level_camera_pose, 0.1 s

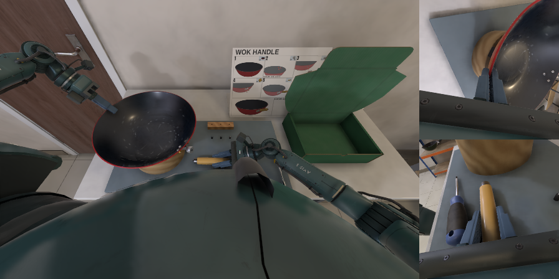R 25 536 272, -88 47 2, 3 1 100, 27. L -344 380 393, 55 83 -8, 75 -53 -39, 3. Base. Head 12 55. Camera 1365, 0 82 57, 100 0 0
R506634318412547502503501600027 L414595348555583492575447461003 B500500500 E500500

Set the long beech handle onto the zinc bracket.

R506634318412547502503501600000 L412595345555584497579447470000
